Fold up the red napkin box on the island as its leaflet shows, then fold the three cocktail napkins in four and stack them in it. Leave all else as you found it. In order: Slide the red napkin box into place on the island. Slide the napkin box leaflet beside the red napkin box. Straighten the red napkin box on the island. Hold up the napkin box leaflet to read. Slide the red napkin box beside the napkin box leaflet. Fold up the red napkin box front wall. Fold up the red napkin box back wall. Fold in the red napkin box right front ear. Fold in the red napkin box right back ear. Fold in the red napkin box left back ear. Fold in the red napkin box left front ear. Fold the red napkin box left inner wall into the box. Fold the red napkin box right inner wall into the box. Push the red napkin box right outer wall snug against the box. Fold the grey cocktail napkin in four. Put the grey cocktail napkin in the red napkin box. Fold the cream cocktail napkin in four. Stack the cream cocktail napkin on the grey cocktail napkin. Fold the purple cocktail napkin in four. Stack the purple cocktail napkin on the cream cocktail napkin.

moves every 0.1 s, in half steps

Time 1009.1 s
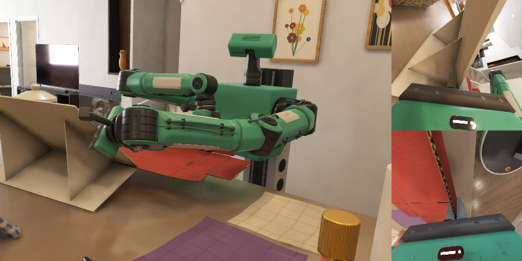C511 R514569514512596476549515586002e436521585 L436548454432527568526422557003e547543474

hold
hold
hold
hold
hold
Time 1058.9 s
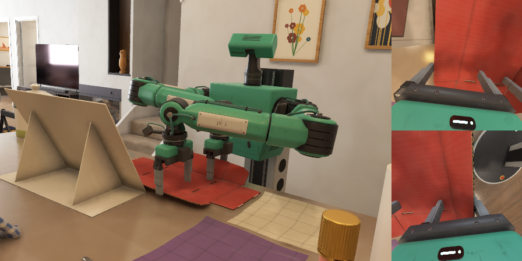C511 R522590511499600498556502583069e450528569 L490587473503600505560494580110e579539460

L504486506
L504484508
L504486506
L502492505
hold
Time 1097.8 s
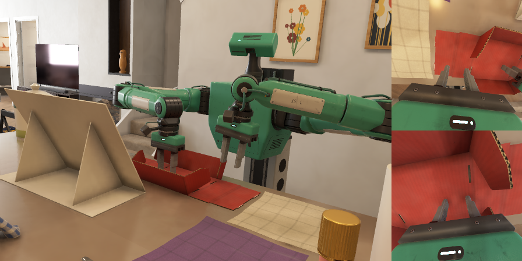C511 R481590515500600500419500558044e429535592 L529568474491599507420488559036e624528461

L543516464496500494510
L542520466494500494500
L539522467494500494509
L538524471494500492500
L535524474496500492500
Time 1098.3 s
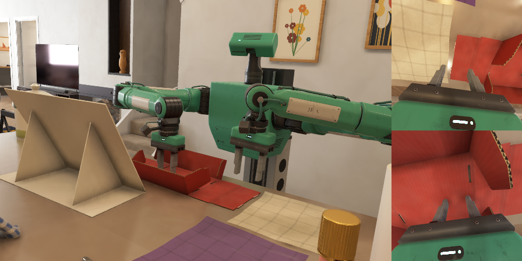C511 R481590515500600500419500558044e429535592 L541574466497600503420496559055e633531463

L529526478496500494500
L526530480494498494500
L521530482494500494500
L517528487496500494500e509504503
L512526491496500494500e504500501
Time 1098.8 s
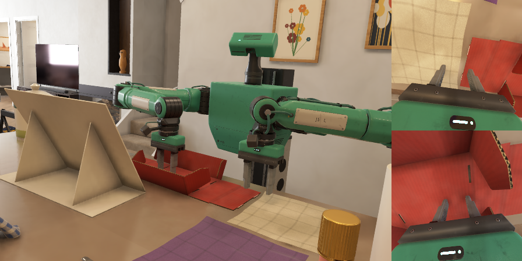C511 R481590515500600500419500558044e429535592 L547582461502600498419502559055e638534464

L509524493496500494500
L506522494
L504520495499500497500
L503518497
L503516499
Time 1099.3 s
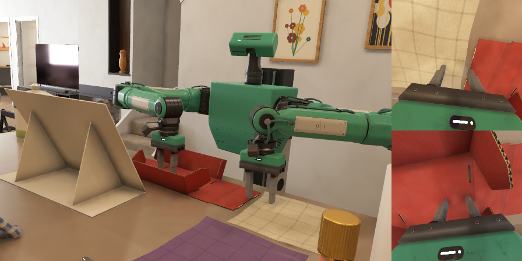C511 R481590515500600500419500558044e429535592 L549587459505600497420506559055e639535464

hold
L498502499
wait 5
L497498501
hold
hold
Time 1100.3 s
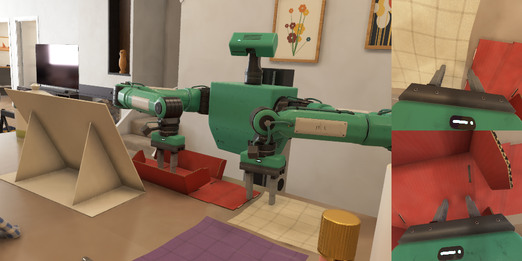C511 R481590515500600500419500558044e429535592 L549588459504600497420506559055e639535464

hold
L500500500
L505502498
L506504496
L503506497
L501506498
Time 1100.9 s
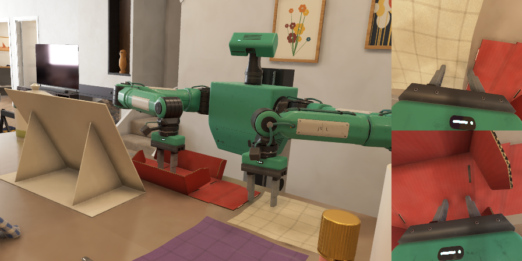C511 R481590515500600500419500558044e429535592 L550589459504600497420506559055e640535465

hold
L500502500
L500504500
hold
L497504501
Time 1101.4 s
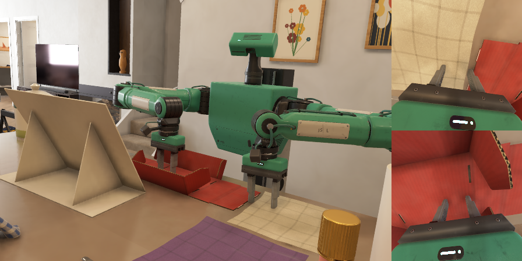C511 R481590515500600500419500558044e429535592 L550590459504600497420506559055e640536465

hold
L497502501
L500502500
L500504500
hold
L498500499
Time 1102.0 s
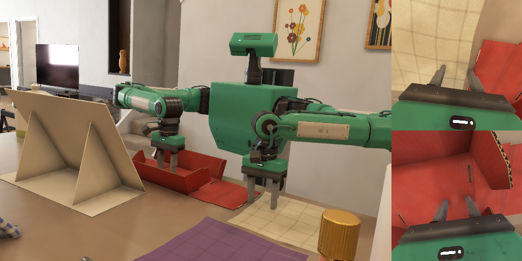C511 R481590515500600500419500558044e429535592 L550590459504600497420505559055e640536465

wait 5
L497500501
hold
L497498503
hold
hold
L497500501
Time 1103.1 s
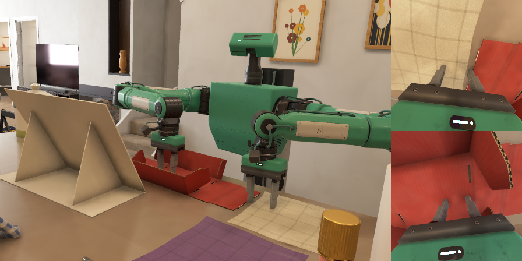C511 R481590515500600500419500558044e429535592 L550590459505600497420506559055e640536465

L495500502
hold
hold
L497500501
L497500503
hold
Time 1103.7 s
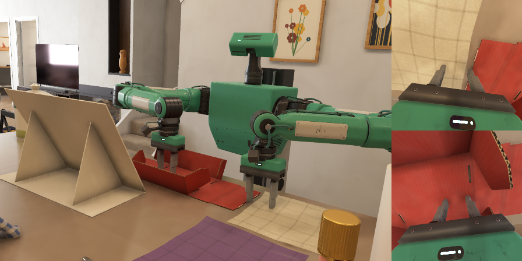C511 R481590515500600500419500558044e429535592 L549590459505600497419506559055e639536464

L497500503
L498500499
hold
hold
L499500502
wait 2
L497500501
hold
L495500502
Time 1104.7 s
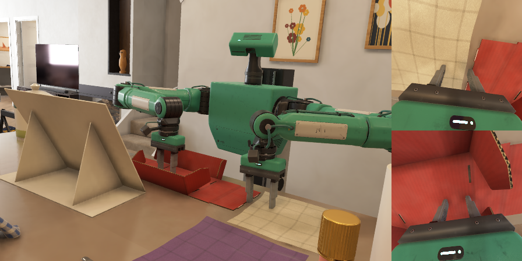C511 R481590515500600500419500558044e429535592 L549590459505600497420506559055e639536464

L494498504
hold
L495496502
L495494502
L495490502
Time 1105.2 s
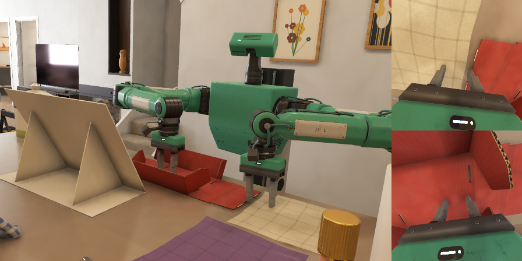C511 R481590515500600500419500558044e429535592 L549589459505600496420506559054e639536464

L495488502
L494484504
L495482502
L495478502
L495476502
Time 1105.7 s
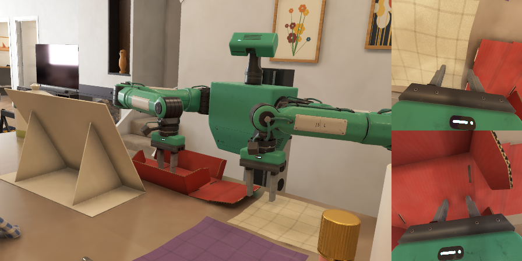C511 R481590515500600500419500558044e429535592 L549585460505600497420506559055e638535464

L497474503
L497480503
hold
L498498499
hold
hold
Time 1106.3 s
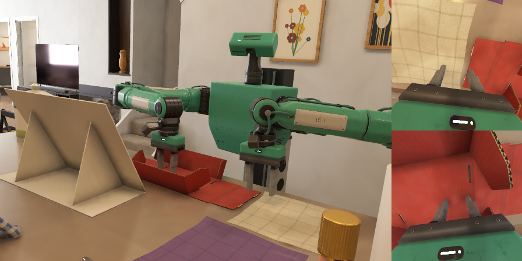C511 R481590515500600500419500558044e429535592 L549582460504600497420506559055e638534464

L501508498498500499500
L503516497
L504522495
L503524497
L503522497
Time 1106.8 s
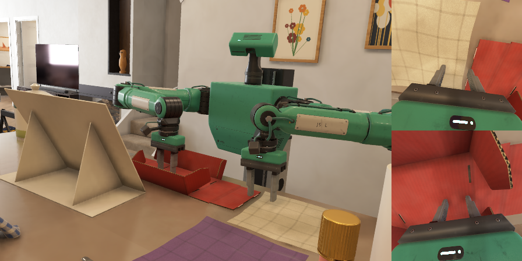C511 R481590515500600500419500558044e429535592 L550586459505600496420506559055e639535464

L503520499
L500516500
L498510499
L498504499
hold
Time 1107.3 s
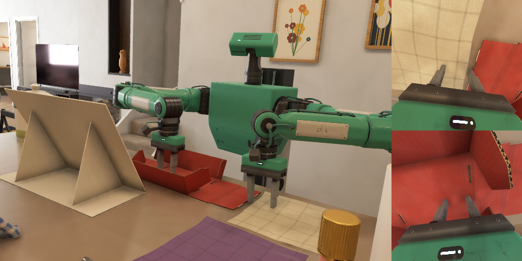C511 R481590515500600500419500558044e429535592 L550590459505600496420506559055e640536464

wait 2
L497500503
L497500503501500498500
L497502503
hold
L497502501
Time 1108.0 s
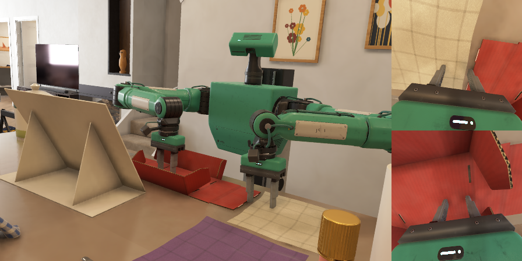C511 R481590515500600500419500558044e429535592 L550590459506600496420507559055e639537464

L497502501
hold
L497502501
L497502501
L498500499
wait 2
L499500502
hold
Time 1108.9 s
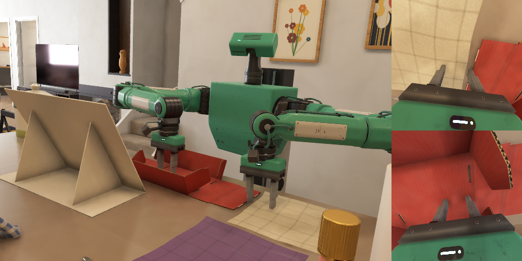C511 R481590515500600500419500558044e429535592 L550590459505600496420507559055e639537464

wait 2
L497500503
L494500504
L492500504
L492500504
hold
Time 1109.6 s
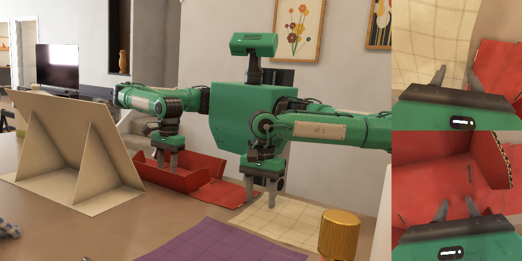C511 R481590515500600500419500558044e429535592 L549590459506600496420507559054e638537464

L495498502
hold
L494496504
L494492504
L494490504
L492486504
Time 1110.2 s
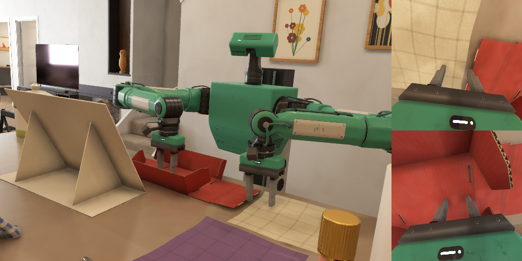C511 R481590515500600500419500558044e429535592 L549589459506600496420507559054e638536464

L492482506
L491478507
L489476507
L489476507
L488478509
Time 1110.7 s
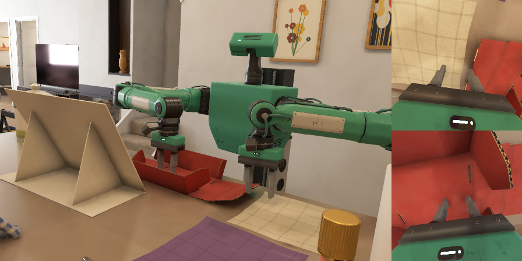C511 R481590515500600500419500558044e429535592 L548583460506600496420507559054e637535463

L489484507
hold
hold
hold
L492502506506502508500
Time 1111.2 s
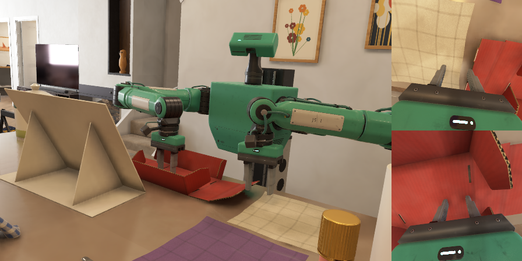C511 R481590515500600500419500558044e429535592 L548582461506600496420507559053e636534463

L487502506510502514500
L489502507511502517500
L489500507511500517500
L489500507512500515500
L487500508512502515500
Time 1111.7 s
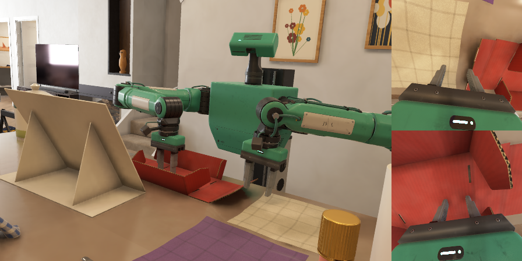C511 R481590515500600500419500558044e429535592 L546582461492600506420490559054e641536465

L486498510511502517500
L486496510513500517500
L485494512514500515500
L483492511514500515500
L483490511513500517500
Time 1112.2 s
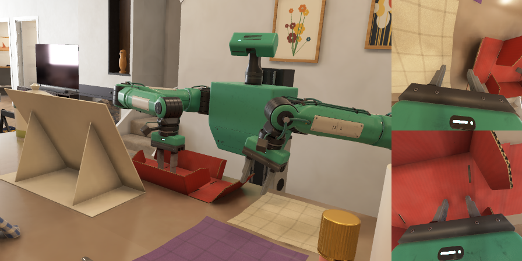C511 R481590515500600500419500558044e429535592 L543580464478596517423472557055e646538467

L483488511513500517500
L483488511513500517500
L483488513515502518500
L483488513514500520500
L483488511512500519503
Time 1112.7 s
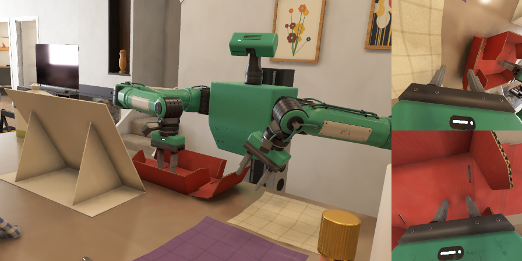C511 R481590515500600500419500558044e429535592 L540576466462588528429453553055e650539469

L483490513513500517500
L482490515513500517500
L482492515513500517500
L479494516515500518500
L479496516514500515500
